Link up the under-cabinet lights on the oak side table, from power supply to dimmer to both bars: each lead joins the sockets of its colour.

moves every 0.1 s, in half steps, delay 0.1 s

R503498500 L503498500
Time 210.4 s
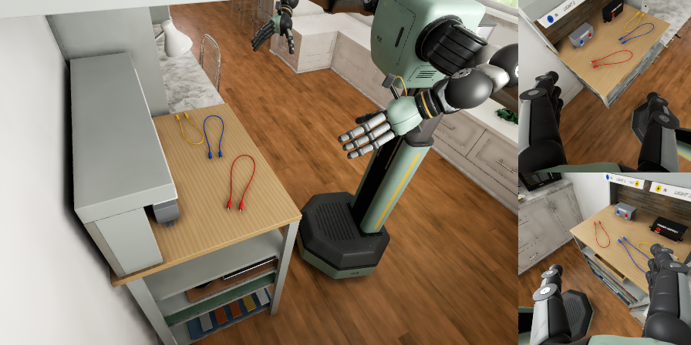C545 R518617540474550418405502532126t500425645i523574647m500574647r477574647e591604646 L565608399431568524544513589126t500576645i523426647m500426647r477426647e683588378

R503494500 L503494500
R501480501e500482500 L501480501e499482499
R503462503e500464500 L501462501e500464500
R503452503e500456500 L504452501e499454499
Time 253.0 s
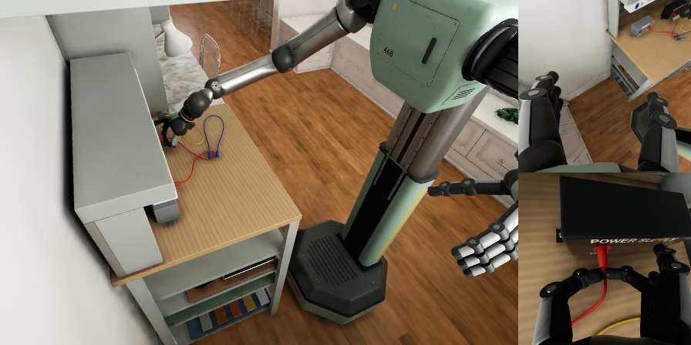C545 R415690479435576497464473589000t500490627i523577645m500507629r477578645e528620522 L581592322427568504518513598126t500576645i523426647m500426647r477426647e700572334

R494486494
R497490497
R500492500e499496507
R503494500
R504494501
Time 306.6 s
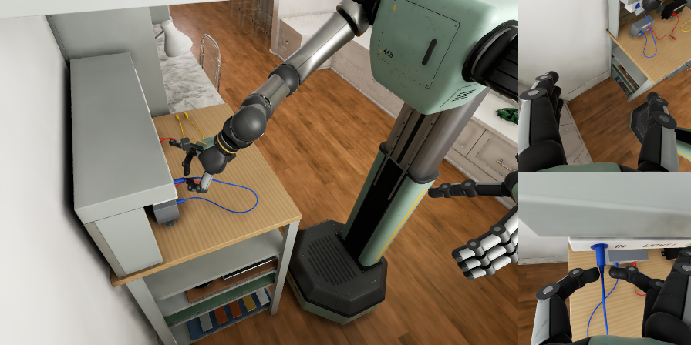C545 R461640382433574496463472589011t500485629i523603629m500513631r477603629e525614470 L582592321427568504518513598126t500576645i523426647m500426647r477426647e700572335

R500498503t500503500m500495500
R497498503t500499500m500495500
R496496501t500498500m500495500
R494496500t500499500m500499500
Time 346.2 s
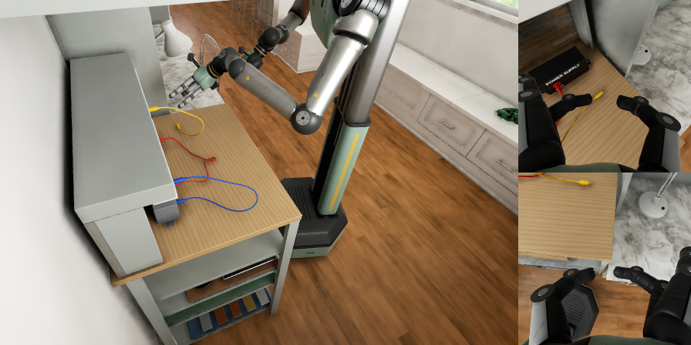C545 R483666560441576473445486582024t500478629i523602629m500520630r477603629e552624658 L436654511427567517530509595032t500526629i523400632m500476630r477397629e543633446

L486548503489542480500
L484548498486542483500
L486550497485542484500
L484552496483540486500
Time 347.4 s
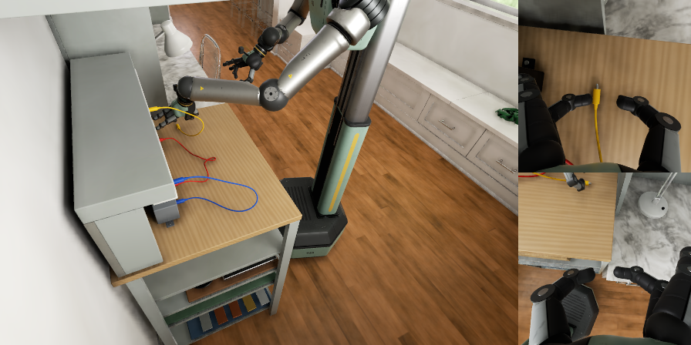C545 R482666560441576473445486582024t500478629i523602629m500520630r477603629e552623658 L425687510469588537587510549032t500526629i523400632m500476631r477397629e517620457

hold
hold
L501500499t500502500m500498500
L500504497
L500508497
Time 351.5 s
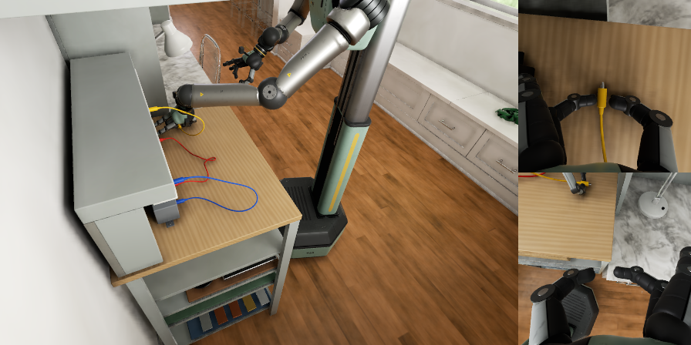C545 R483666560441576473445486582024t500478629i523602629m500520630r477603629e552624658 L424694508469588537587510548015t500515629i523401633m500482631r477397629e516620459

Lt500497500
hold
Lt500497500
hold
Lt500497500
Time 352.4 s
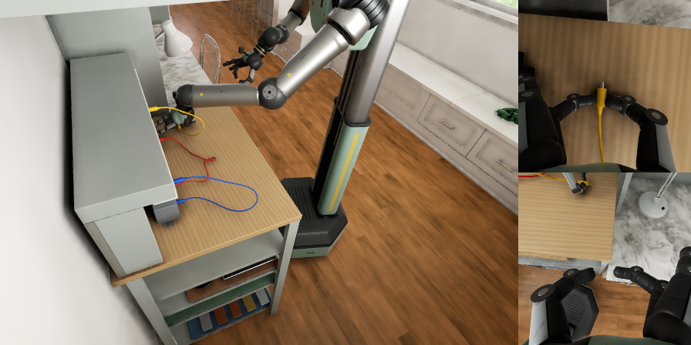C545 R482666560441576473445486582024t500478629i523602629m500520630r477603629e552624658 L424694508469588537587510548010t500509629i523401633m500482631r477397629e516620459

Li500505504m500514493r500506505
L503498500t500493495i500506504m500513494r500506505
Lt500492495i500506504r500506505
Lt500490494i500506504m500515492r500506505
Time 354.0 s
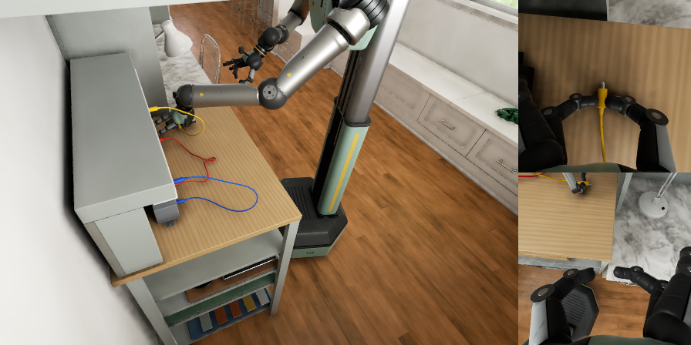C545 R482666560441576473445486582024t500478629i523602629m500520630r477603629e552624658 L424694508469588537587510548007t500509628i523396628m500485630r477398630e517620459

L503478500500498500500
L506458500500494500500
L507442499499482501500
L511434500497472503500
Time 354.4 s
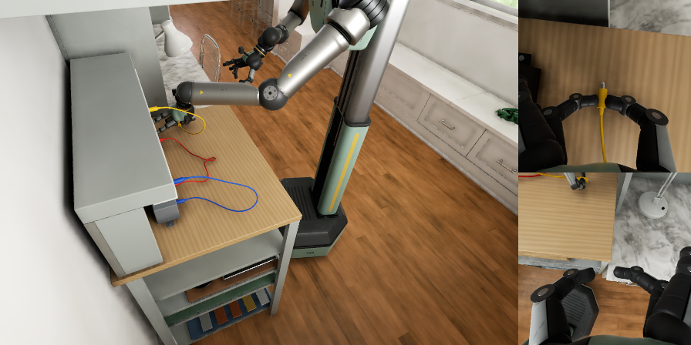C545 R482666560441576473445486582024t500478629i523602629m500520630r477603629e552624658 L424690509468588536586510550007t500509628i523396628m500485630r477399631e517620458

L510428499499464504500
L510430499501458504500
L509434497504456507500
L509436497503454509500
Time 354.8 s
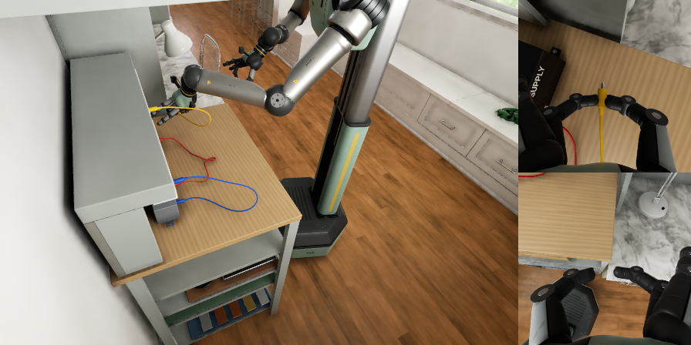C545 R483666560441576473445486582024t500478629i523602629m500520630r477603629e552624658 L426675508458587526570513571007t500509628i523396628m500485630r477399631e523624456

L510440496503454509500
L511442497504456510500
L511442494506456511500e527530533
L511444494504456513500e531530537
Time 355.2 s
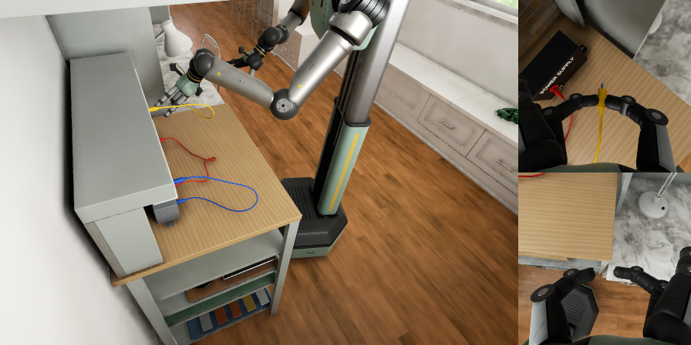C545 R482666560441576473445486582024t500478629i523602629m500520630r477603629e552624658 L427662507445583511540514590007t500509628i523396628m500485630r477399631e527629458

L511446492503456511500e521520516
L514444489501456513500e507502493
L514444486500456514500e493488473
L516442482500456514500e479476462
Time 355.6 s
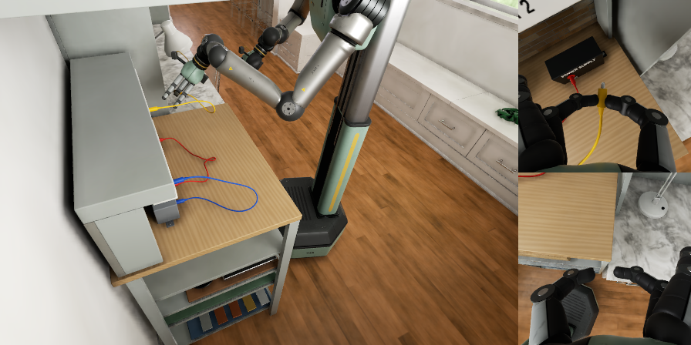C545 R483666560441576473445486582024t500478629i523602629m500520630r477603629e552624658 L429650505437578494507514599007t500509628i523396628m500485630r477399631e532633463

L520442475498456513500e469466460
L526442466497458511500e467462460
L532446452496460510500e475466460
L539456437497466506500e493480465
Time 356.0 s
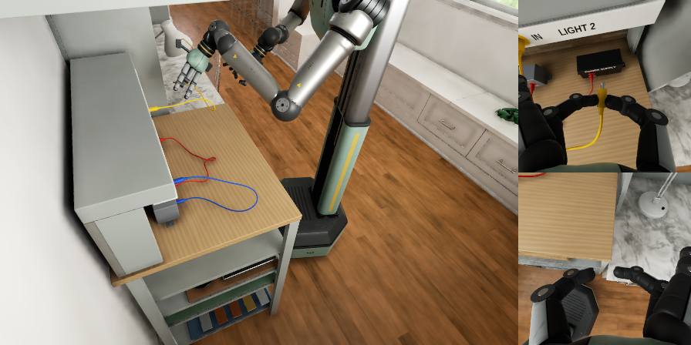C545 R482666560441576473445486582024t500478629i523602629m500520630r477603629e552624658 L433637499436571472473514595007t500509628i523396628m500485630r477399631e527627455

L542472423499480501500e526502464
L545484409499494496500
L544498404500498489500
L539504406500496483500
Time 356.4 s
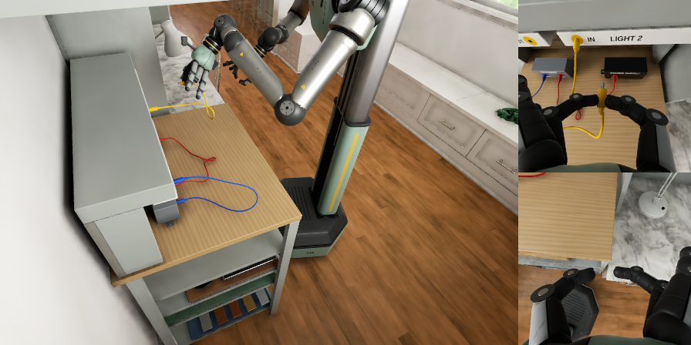C545 R482666560441576473445486582024t500478629i523602629m500520630r477603629e552624658 L442631483440570461458515590007t500509628i523396628m500485630r477399631e533627446

L535510407499496479500
L529512407499496476500
L524516407499496476500
L515518404500494477500
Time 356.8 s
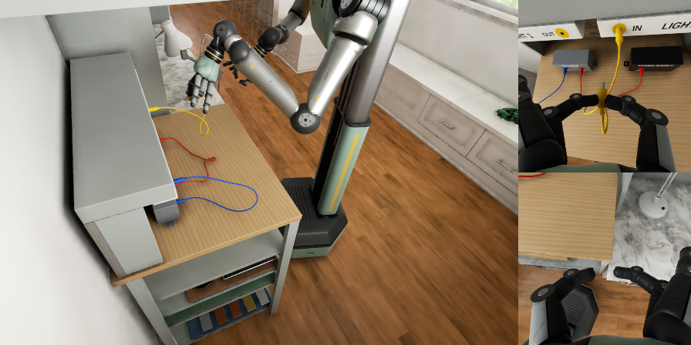C545 R483666560441576473445486582024t500478629i523602629m500520630r477603629e552624658 L450633462453578460459521589007t500509628i523396628m500485630r477399631e544634447

L497518405499494482500
L477516408499496484500
L460512430
L454508453499498496500
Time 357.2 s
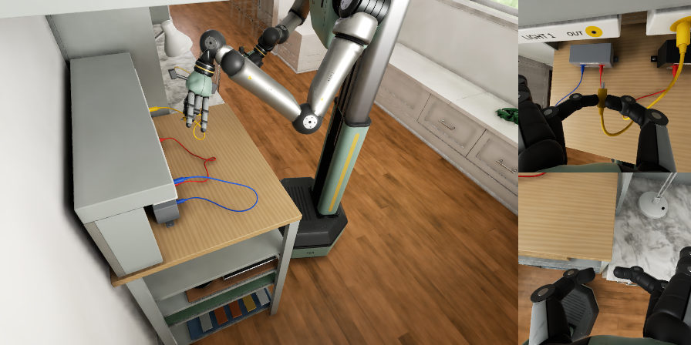C545 R483666560441576473445486582024t500478629i523602629m500520630r477603629e552624658 L449637441466585459459527587007t500509628i523396628m500485630r477399631e544635449

L459502473
L472500486499500501500
L486500494
L497498497
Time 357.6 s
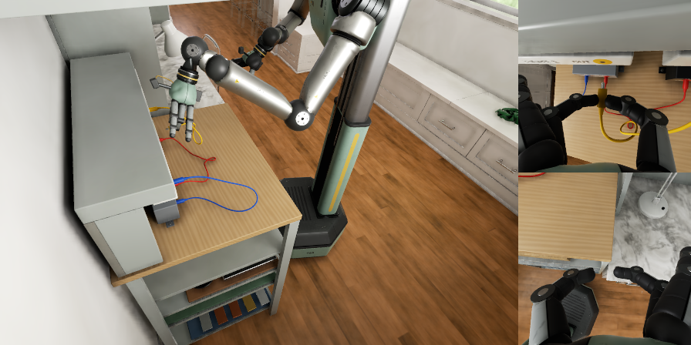C545 R482666560441576473445486582024t500478629i523602629m500520630r477603629e552624658 L440639433468585458459528587007t500509628i523396628m500485630r477399631e538631448

hold
hold
hold
L497498497
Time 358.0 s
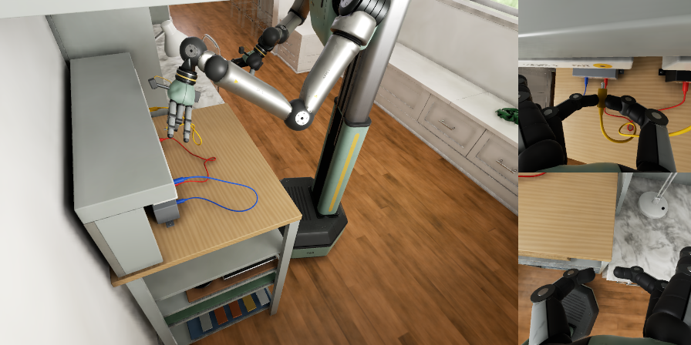C545 R483666560441576473445486582024t500478629i523602629m500520630r477603629e552624658 L440639433468585458459528587007t500509628i523396628m500485630r477399631e537631448

L492496494
L489496491500498500500
L487496490
L489496491499498501500
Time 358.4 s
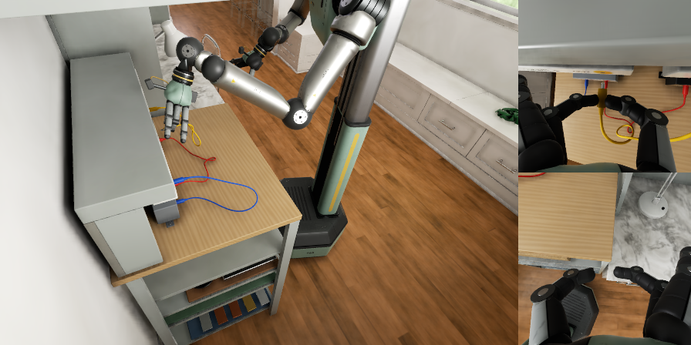C545 R483666560441576473445486582024t500478629i523602629m500520630r477603629e552624658 L437638431468585458459528587007t500509628i523396628m500485630r477399631e536630448

L492498494
L493498496
L494496497
L494496497
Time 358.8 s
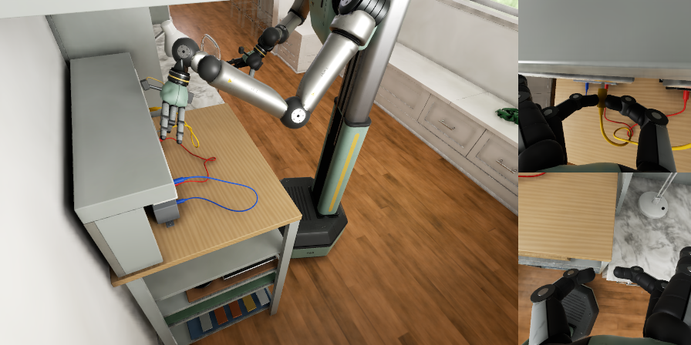C545 R483666560441576473445486582024t500478629i523602629m500520630r477603629e552624658 L435638430468585457458528586007t500509628i523396628m500485630r477399631e534628447

L496498496
L496500496
L493500496
L493500496
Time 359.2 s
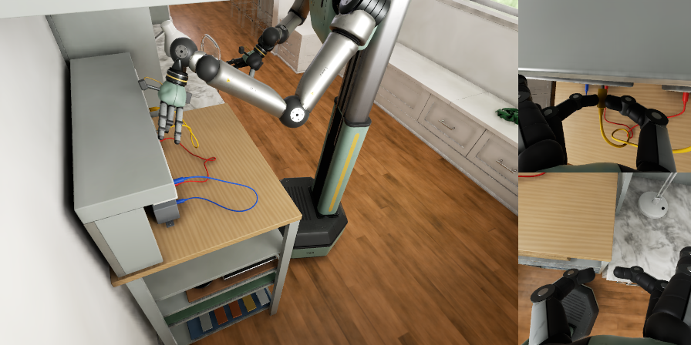C545 R483666560441576473445486582024t500478629i523602629m500520630r477603629e552624658 L434638430468585457458528586007t500509628i523396628m500485630r477399631e533628447

L493500496
hold
Li500501501r500498498
hold
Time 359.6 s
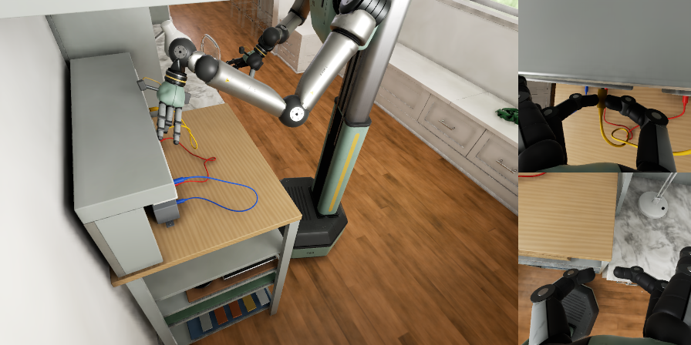C545 R483666560441576473445486582024t500478629i523602629m500520630r477603629e552624658 L433638429468584457457528586007t500509628i523396627m500485630r477399631e532627447

Li500502502
Li500503503
Li500504504
Lt500490493i500503503m500517491
L501498499t500497498i500501500m500506498
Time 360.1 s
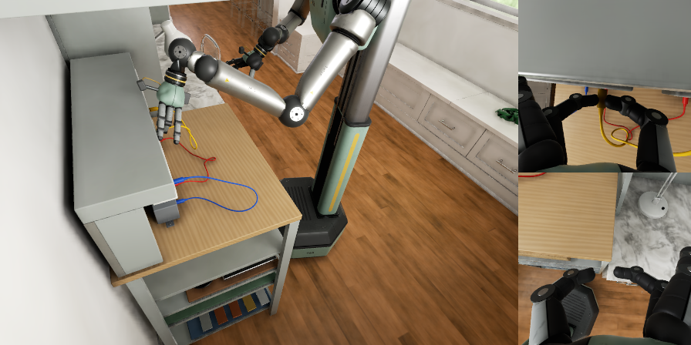C545 R483666560441576473445486582024t500478629i523602629m500520630r477603629e552624658 L433638429468584456457528586007t500509628i523396628m500485630r477397629e532627447

Lt500501500i500499499m500500501
L503498500i500497497m500499500
L504500501t500501500i500498498
L510500504501502499500t500501500i500499499m500499500
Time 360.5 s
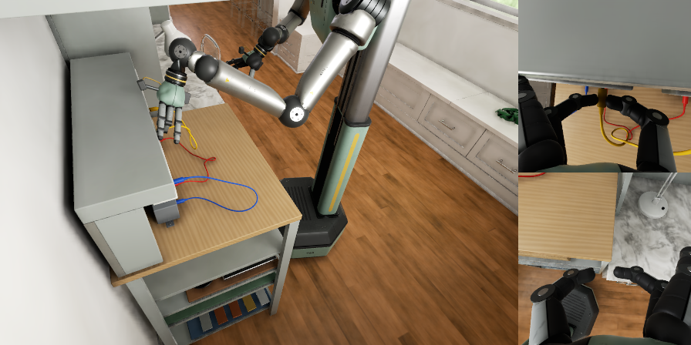C545 R483666560441576473445486582024t500478629i523602629m500520630r477603629e552624658 L433638429468584456457528586009t500510628i523395627m500484631r477397629e533627447

L517498506501498499500t500504500i500499499m500497500
L524500505501496499500t500504500i500500499m500496500
L524502502500494500500
L518502499500494500500t500505500i500501500m500499500
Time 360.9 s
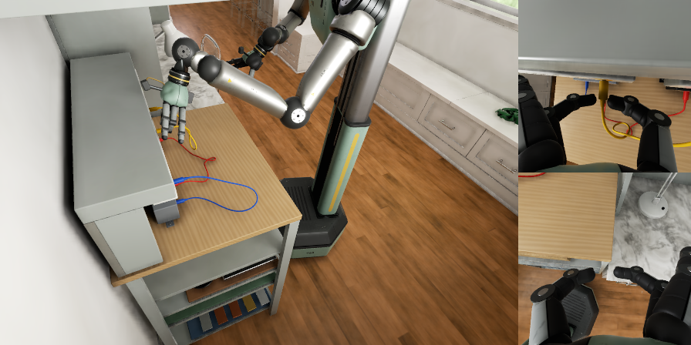C545 R482666560441576473445486582024t500478629i523602629m500520630r477603629e552624658 L436639430470585457456528585015t500513628i523396628m500480631r477397629e534628447

L510500499t500505500i500498498m500501500
L504500499500498500500m500503500
hold
Li500497497
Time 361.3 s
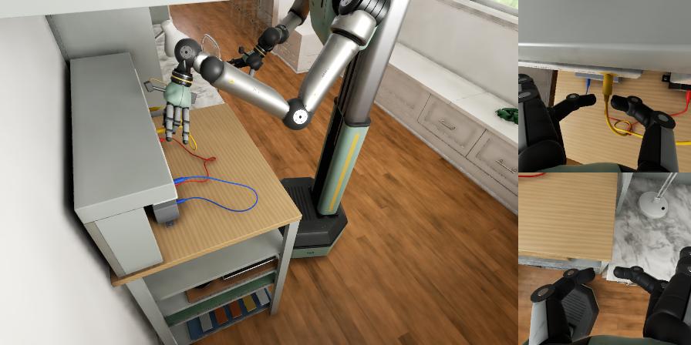C545 R483666560441576473445486582024t500478629i523602629m500520630r477603629e552624658 L438639430471585456453528584019t500518628i523399630m500481631r477397629e536629446

Lt500501501i500498498
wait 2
L503498503t500497500i500499499m500503500
Lt500495500m500505500
L503498503m500505500
Lt500496500m500505500
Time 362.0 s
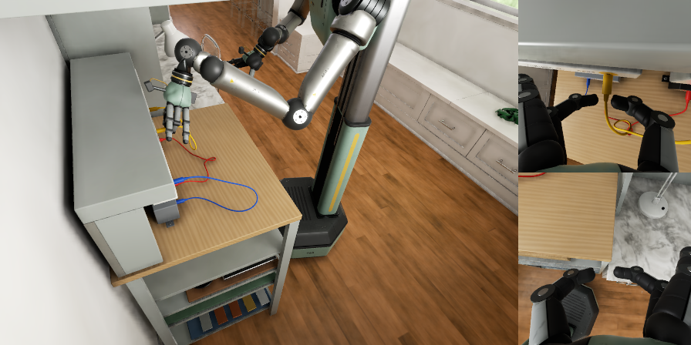C545 R483666560441576473445486582024t500478629i523602629m500520630r477603629e552624658 L438639430471585456453528584015t500517629i523399631m500485631r477397629e536629446

Lt500497500m500505500
Lt500497500m500505500
Lt500496500m500505500
L500498500t500496500m500505500
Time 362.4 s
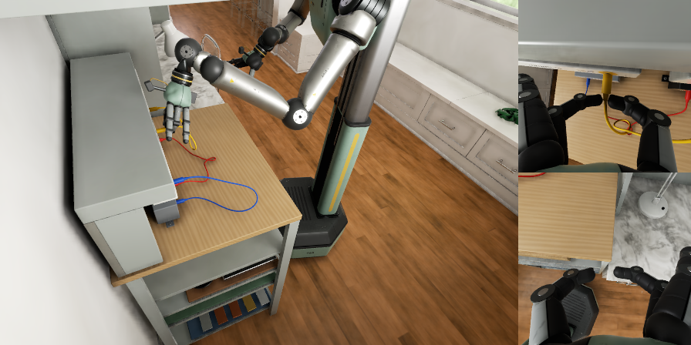C545 R483666560441576473445486582024t500478629i523602629m500520630r477603629e552624658 L438639430471585456453528584005t500513629i523400631m500490631r477397629e536629446

L497496497t500497498m500505497r500501501
L496496496t500490493i500501500m500517489r500505504
L494496494t500483488i500504503m500526479r500506505
L492496494t500482486i500506505m500528476r500506505
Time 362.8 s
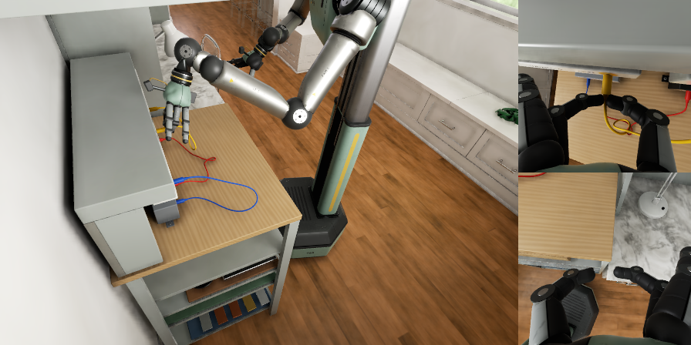C545 R483666560441576473445486582024t500478629i523602629m500520630r477603629e552624658 L438639430471585456454528584001t500511629i523400632m500492630r477399630e535628446

L490496493t500482487i500505504m500527477r500506505
L487496493t500483488i500504502m500527478r500506505
L486496491i500503502r500507505
L485496490i500503502r500507504
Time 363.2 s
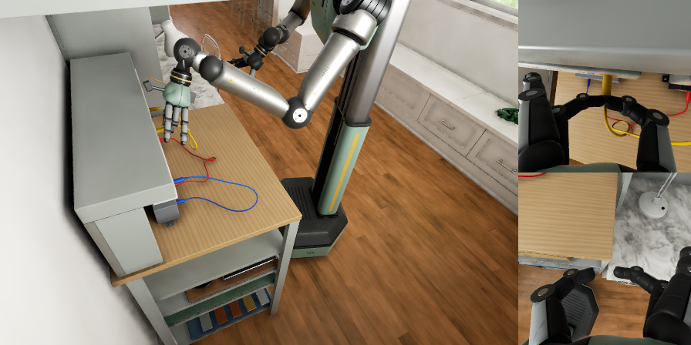C545 R483666560441576473445486582024t500478629i523602629m500520630r477603629e552624658 L438639430471585455454528584000t500510627i523409638m500493629r477406636e534628446

Li500506503r500504503
Li500504503r500505503
Li500504502r500505503
Li500503502r500502501
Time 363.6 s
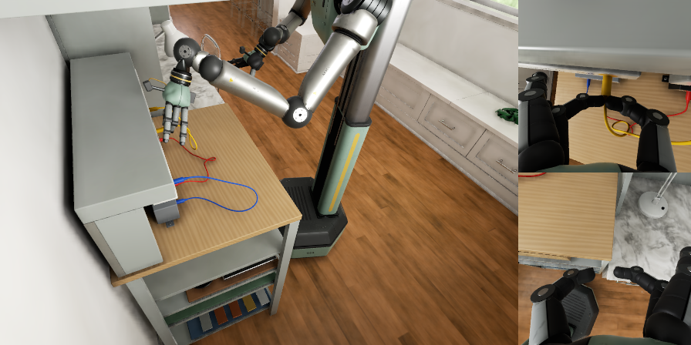C545 R483666560441576473445486582024t500478629i523602629m500520630r477603629e552624658 L438639430471585455454528584000t500510627i523414642m500493629r477412640e534628446

Li500501500r500502501
L483496488i500501500r500502501
L482496487
L480496486i500503501m500527479r500502501
L478496486i500504502r500502501
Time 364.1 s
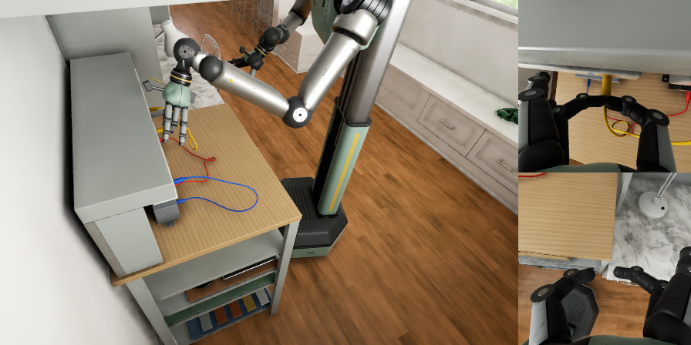C545 R483666560441576473445486582024t500478629i523602629m500520630r477603629e552624658 L438639430471585455454529584000t500510627i523417643m500493629r477417643e534628446

hold
Li500504502
hold
hold
L476496484
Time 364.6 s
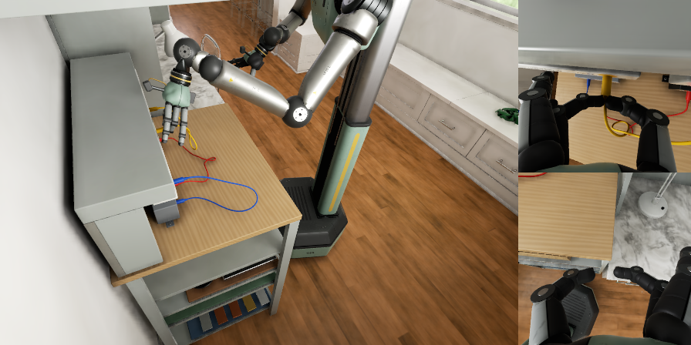C545 R484665560441576473445486582024t500478629i523602629m500520630r477603629e552624658 L437639430471585455454529584000t500510627i523422645m500493629r477418644e534628446

L475496483
L473494481
L472494480
hold
hold
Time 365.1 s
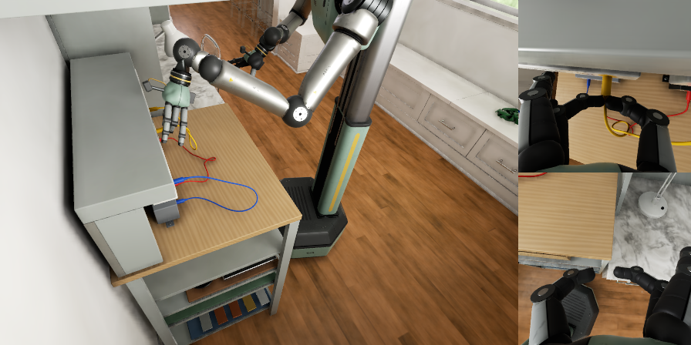C545 R484665560440575472445486582024t500478629i523602629m500520630r477603629e552624658 L437639430471585455454529584000t500510627i523422645m500493629r477418644e534628446

hold
L479494484
L486492489
L493492496
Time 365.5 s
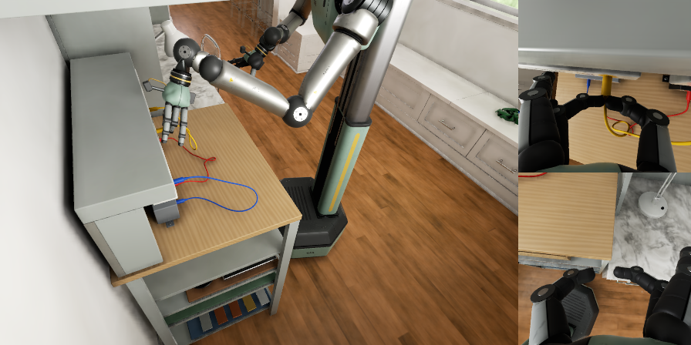C545 R484665560440576473445486582024t500478629i523602629m500520630r477603629e552624658 L437639430471585455454529584000t500510627i523422645m500493629r477418644e534628446

L499492499
L503492500
L506492503
hold
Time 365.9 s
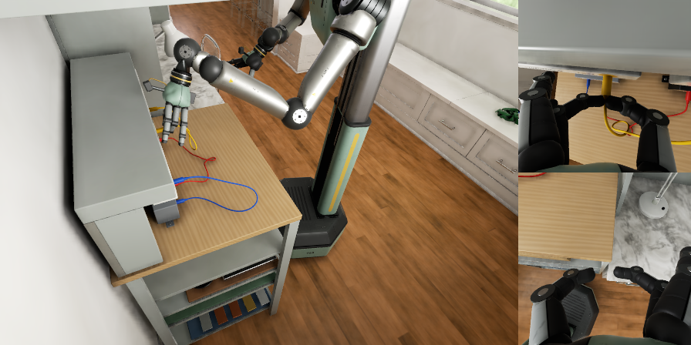C545 R482666559441576473445486582024t500478629i523602629m500520630r477603629e552624658 L438639430471585456454528584000t500510627i523422645m500493629r477418644e535628446

L504492501
hold
hold
L504496501
hold
